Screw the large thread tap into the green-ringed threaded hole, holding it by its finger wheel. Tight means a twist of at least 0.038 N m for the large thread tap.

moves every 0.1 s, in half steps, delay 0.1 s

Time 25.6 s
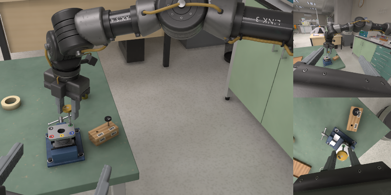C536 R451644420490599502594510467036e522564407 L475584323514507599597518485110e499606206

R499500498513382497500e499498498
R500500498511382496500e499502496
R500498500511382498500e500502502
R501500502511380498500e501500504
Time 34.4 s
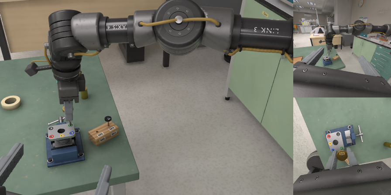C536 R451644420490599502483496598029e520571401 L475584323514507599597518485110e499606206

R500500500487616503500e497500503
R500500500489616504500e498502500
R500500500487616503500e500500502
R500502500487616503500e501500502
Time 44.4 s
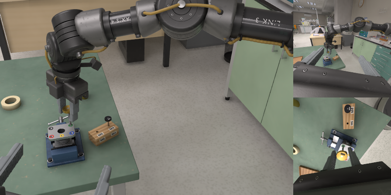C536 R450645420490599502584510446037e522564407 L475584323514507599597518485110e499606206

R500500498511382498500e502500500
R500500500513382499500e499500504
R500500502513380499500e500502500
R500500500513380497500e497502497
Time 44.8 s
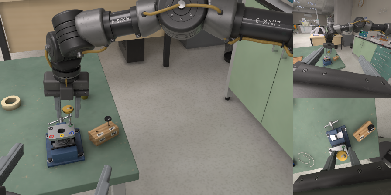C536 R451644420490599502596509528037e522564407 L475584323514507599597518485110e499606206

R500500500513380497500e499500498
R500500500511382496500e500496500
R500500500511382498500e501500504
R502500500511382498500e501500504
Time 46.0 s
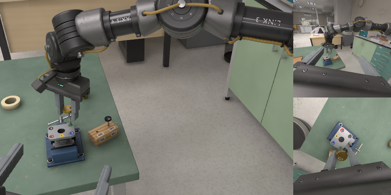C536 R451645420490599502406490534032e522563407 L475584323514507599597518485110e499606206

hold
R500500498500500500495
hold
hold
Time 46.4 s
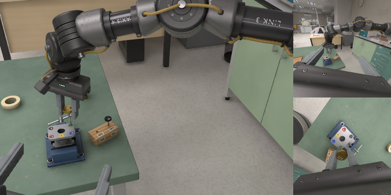C536 R451645420490600503405490529029e522563407 L475584323514507599597518485110e499606206

hold
R499500498496530501500
R499500498491576502500e494530482
R499500498489608504500
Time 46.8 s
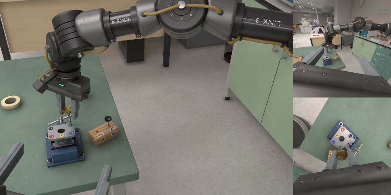C536 R451645420490600502410490543029e522564406 L476584323514507599597518485110e499606206

R498500500489618504500
R498500500487622503500e493528478
R498500500487622503500e499516485
R498500500487620501500e499502496
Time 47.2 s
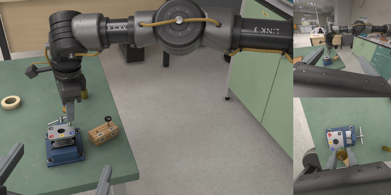C536 R451645420490599502473495596029e520571401 L476584323514507599597518485110e499606206

R498500500487620501500e500500498
R498500501489620504500e500500500
R498500501489622504500e500502498
R498500501487620503500e500500502
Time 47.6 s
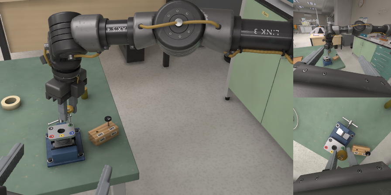C536 R451644420490599503554503584029e520571400 L476584323514507599597518485110e499606206

R500502502486622505500e500504502
R500502502486622505500e501500506
R500502502487620503500e500502502
R500502502487620503500e499500504
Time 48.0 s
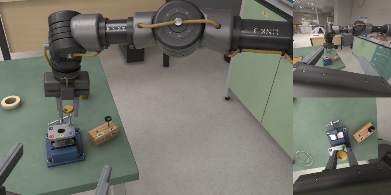C536 R451644420490599502599509512029e520571400 L475584323514507599597518485110e499606206

R500500502489618504500e498502500
R500500502489618504500e500500500
R500500502487618503500e500502500
R500500500487620503500e501498502
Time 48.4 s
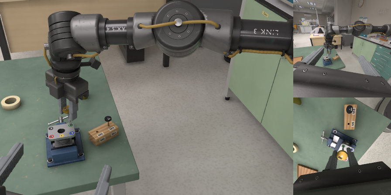C536 R450644420490599503573509433029e520571400 L475584323514507599597518485110e499606206

R502500500487620501500e498500500
R502500500487622501500e498498501
R502500500487620503500e500500502
R500500500487620503500e500502500
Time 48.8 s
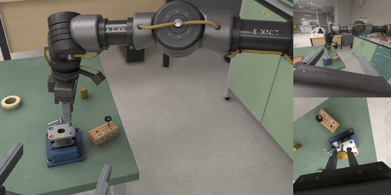C536 R451645420490599503497503400029e520571400 L475584323514507599597518485110e499606206

R500500500487620503500e499504498
R500500500489588502500
R500500500493544503500
hold
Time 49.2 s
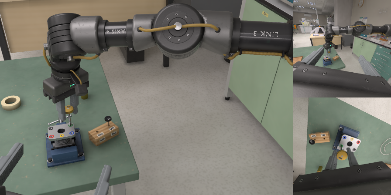C536 R451644420491600503432496427029e520572399 L475584323514507599597518485110e499606206

hold
R500500500500500500510
R500500500500500500507
hold
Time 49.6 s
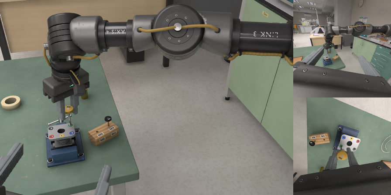C536 R451644420491600503431496428029e520572399 L475584323514507599597518485110e499606206

hold
hold
R500500500502470500500
R500500500506424499500
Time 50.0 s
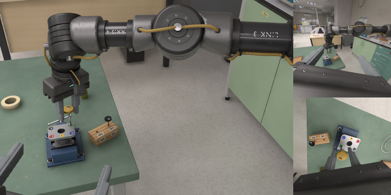C536 R451645420490600503432495427036e520572399 L475584323514507599597518485110e499606206

R500500502511394498500e508462535
R500500500511384496500
R502500500511382496500
R502498499511382496500e504482511
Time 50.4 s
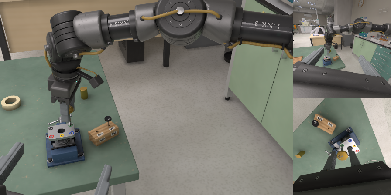C536 R450645420490600502500502400036e521566405 L476584323514507599597518485110e499606206

R500498500511382498500e503494505
R500500500511382498500e501500502
R500500502513382499500e500502502
R500500500513384499500e500504498
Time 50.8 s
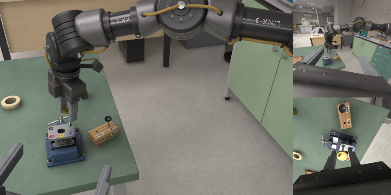C536 R451645420490599502575509435036e522564406 L475584323514507599597518485110e499606206

R500500500511382496500e499502496
R500500500511380496500e498500500
R500498500513382497500e500496502
R502500500513382499500e501498504
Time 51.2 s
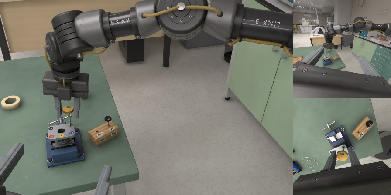C536 R450645420490600502599509514036e521564406 L475584323514507599597518485110e499606206

R502500500511382498500e501498504
R500500500511382498500e499500504
R500502500513382497500e497504497
R500500500513382497500e499500498
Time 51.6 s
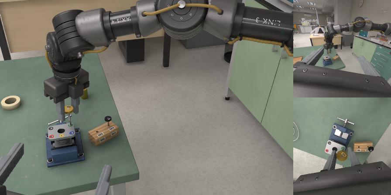C536 R451645420490599502554504584036e522564407 L476584323514507599597518485110e499606206

R500498498511382496500e499500498
R500498500511380498500e501500502
R500500500511382498500e500502502
R501500502511382496500e500498500
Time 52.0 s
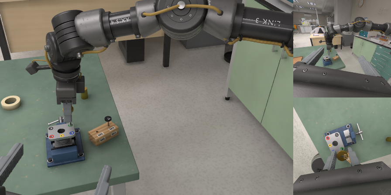C536 R450645420490599502472495596036e521564406 L475584323514507599597518485110e499606206

R500500500511382496500e498498500
R500500500513382499495e502500500
R500500500508412500500
R502500500504458499500
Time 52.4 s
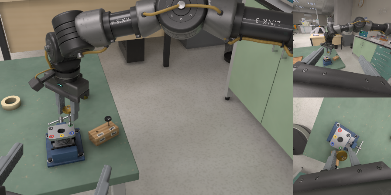C536 R450645420490599502410490543034e522564406 L475584323514507599597518485110e499606206

R502498500500490498495
R500500498500500500500
hold
R500500500
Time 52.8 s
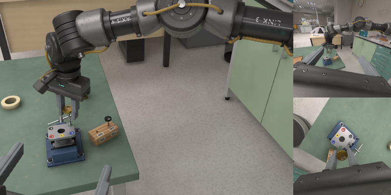C536 R451645420490599502407490534029e522563407 L475584323514507599597518485110e499606206

R500500500498530501495e498518489
R500500500493576503500
R500500500489608502500
R500500500487616501500
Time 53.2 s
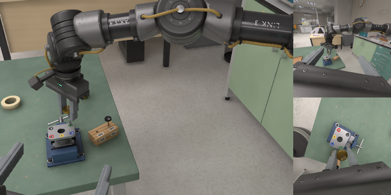C536 R451645420490599502424491564029e521566405 L475584323514507599597518485110e499606206

R500500500487618503500e498522483
R500500500489618504500e498502500
R500500500487620503500e498502500
R500500500487620501500e500498500
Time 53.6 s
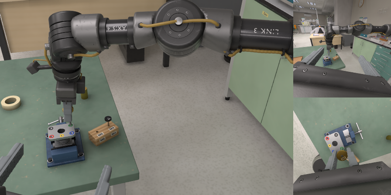C536 R451645420490599503497497600029e520571401 L476584323514507599597518485110e499606206

R500500500487620501500e498500500
R500500500487618503500e503498503
R500500500487618503500e500502500
R500502500487618503500e501500502
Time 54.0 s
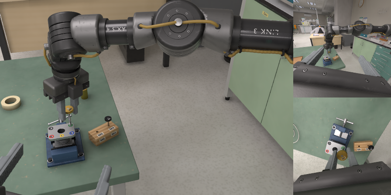C536 R451645420490600502574505567029e520571401 L475584323514507599597518485110e499606206

R500502500489618504500e500502500
R500502500489618504500e501498504
R500500502487618503500e500502502
R500500502487618503500e499500504
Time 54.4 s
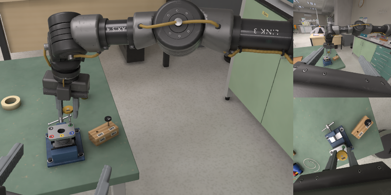C536 R451645420491600503599510489029e520571401 L475584323514507599597518485110e499606206

R500500502489618504500e498502500
R500500502489620504500e500500500
R500500500487618503500e500500502
R500500500487618503500e501498502
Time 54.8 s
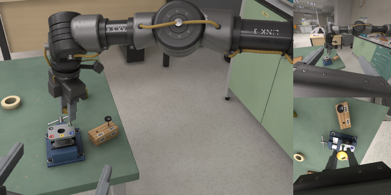C536 R451645420490599503556508418029e520571400 L476584323514507599597518485110e499606206

R500500500487618501500e500500498
R500500500487618501500e500498500
R500500500487618503500e498502501
R500500500487618503500e503506497
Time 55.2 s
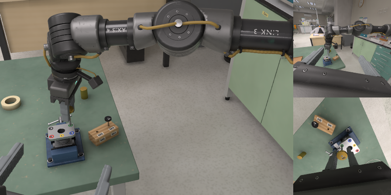C536 R451645420491600503475501403029e520571400 L475584323514507599597518485110e499606206

R500500500489590502500
R500500500495542503500
R500500500498512501500
hold
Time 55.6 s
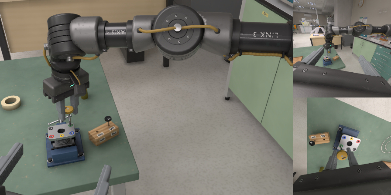C536 R451645420490599503431495428029e520573399 L475584323514507599597518485110e499606206

hold
hold
R500500500500498502510
R500500500500498502507
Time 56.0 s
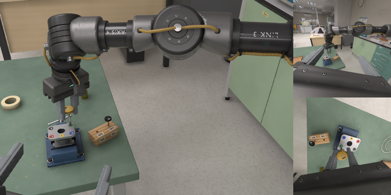C536 R451645420491600502431495428029e520573399 L475584323514507599597518485110e499606206

R500500500500500500500
hold
R500500500500490500500
R500500500504448499500
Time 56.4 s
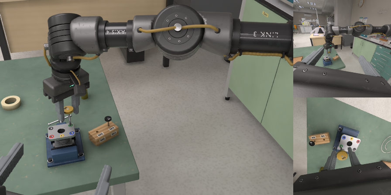C536 R451645420490600502431495427036e520573399 L475584323514507599597518485110e499606206

R500500502509406498500
R500500500511386498500
R500500500511382498500
R502500500511382498500e508474520
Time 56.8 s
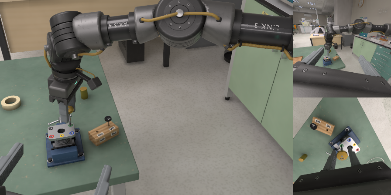C536 R450645420490599502490501400036e521568404 L475584323514507599597518485110e499606206

R502500500513384497500e500488508
R500498500513384499500e501498502
R500500498511382496500e499502498
R500500500511382496500e499502498
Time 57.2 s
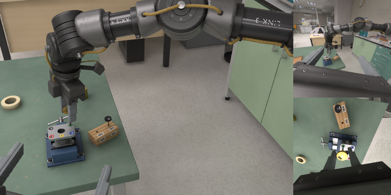C536 R451645420490599502568509427036e521564406 L475584323514507599597518485110e499606206

R500498500511382498500e500500502
R500500500511384498500e501498502
R502500500513382499500e501498504
R500500500513380497500e499498498
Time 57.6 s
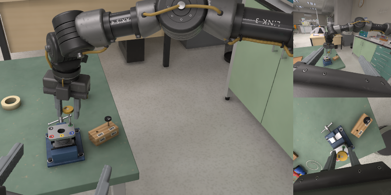C536 R451645420490599502599510503036e522564407 L475584323514507599597518485110e499606206

R500500500513382497500e499500498
R500500500511382496500e497504497
R500498500511382498500e499502504
R500500500511380498500e502500500
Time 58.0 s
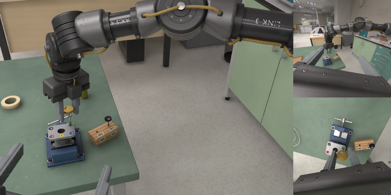C536 R450645420491600502563504578036e521564406 L475584323514507599597518485110e499606206

R502500500511382498500e501498504
R500500500513382499500e502498500
R500500500513382499500e500502500
R500500500511382496500e499500498
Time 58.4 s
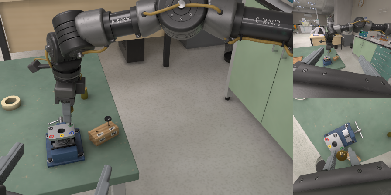C536 R451645420490599502483496598036e522564407 L475584323514507599597518485110e499606206

R500500500511382496500e499502496
R500498500511382496500e499500496
R502500500511392498495e501498502
R502500500506434499500
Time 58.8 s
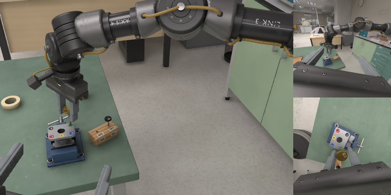C536 R450645420491600502415491552036e521564406 L475584323514507599597518485110e499606206

hold
R500500500500496500495
R500500500500500500500
hold
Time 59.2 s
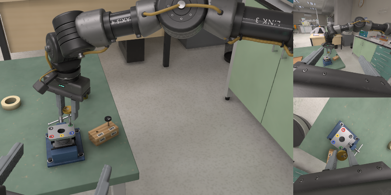C536 R451645420490600502407490534029e522564407 L475584323514507599597518485110e499606206

R500500500500512500500
R500500500496552501495
R500500500491594502500
R500500500489614504500e488542471
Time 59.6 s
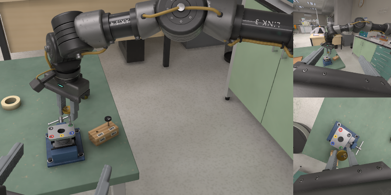C536 R451645420490600502418491556029e521565406 L475584323514507599597518485110e499606206

R500500500489616504500e492536471
R500500500487618503500e495520485
R500500500487618503500e499504498
R500500500487616503500e502500500
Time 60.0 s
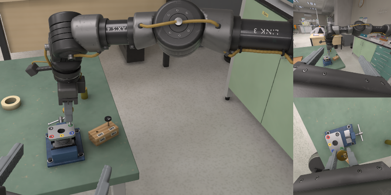C536 R451645420490599503487496599029e520571401 L475584323514507599597518485110e499606206

R500500500487618503500e500500500
R500500500487618503500e498502500
R500500500487616503500e500500502
R500502500487616503500e498502501
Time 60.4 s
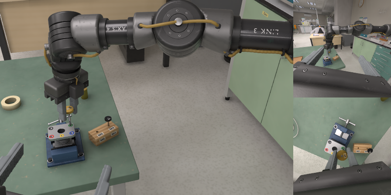C536 R451645420490599503566504575029e520571401 L475584323514507599597518485110e499606206

R500502500487618503500e500500502
R500502500487618503500e498502501
R500502500487618503500e499500504
R500500502487616503500e500502502
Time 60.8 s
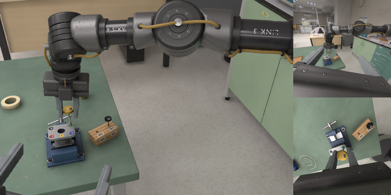C536 R451645420490600502600510500029e520571401 L475584323514507599597518485110e499606206

R500500502489616504500e500500502
R500500502489618504500e502500500
R500500500489618504500e498498501
R500500500487616503500e500500500
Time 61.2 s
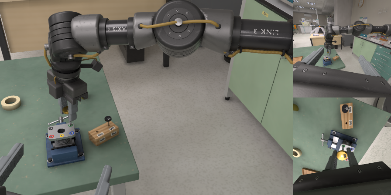C536 R451645420490599503566509425029e520571401 L476584323514507599597518485110e499606206

R500500500487618501500e500498500
R500500500487618501500e500500498
R500500500487618503500e500500502
R500500500486618505500e500504500
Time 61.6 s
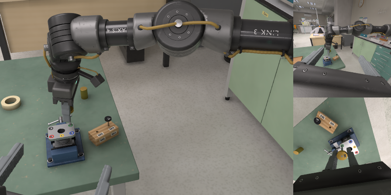C536 R451645420491599503488502401029e520571400 L475584323514507599597518485110e499606206

R500500500487608503500e499506498
R500500500491566502500
R500500500496524501500
hold
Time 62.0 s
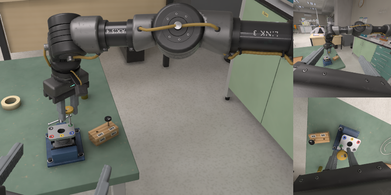C536 R451645420490600503433496426029e520572400 L475584323514507599597518485110e499606206

hold
R500500500500500500510
R500500500500500500508
hold
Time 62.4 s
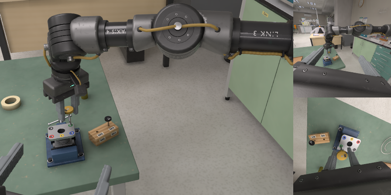C536 R451645420491600503433496426039e520572400 L475584323514507599597518485110e499606206

hold
R500500502500490500500
R500502502504450499500
R500500500509408498500
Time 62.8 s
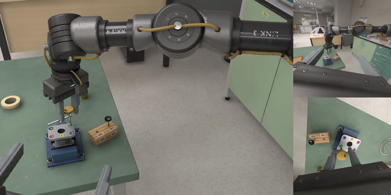C536 R450645420491600502438496422037e520572400 L475584323514507599597518485110e499606206

R500498500511388498500
R502498500511382498500
R502500500511382498500e507480516
R500500500511384498500e501498504
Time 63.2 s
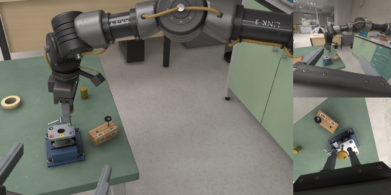C536 R451645420490600502513504401037e521565406 L475584323514507599597518485110e499606206

R500500498511384498500e502502500
R500500500511384496500e500496500
R500500500513384497500e499498498
R500498500513384499500e500500500
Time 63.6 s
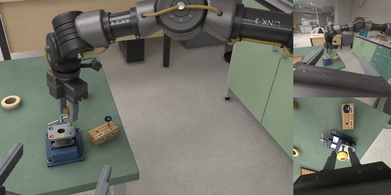C536 R451645420491600502582509444037e522564406 L475584323514507599597518485110e499606206

R500500500511384498500e500502502
R500500500511384496500e498500500
R500500498511382496500e498498500
R500500500511384498500e500504500
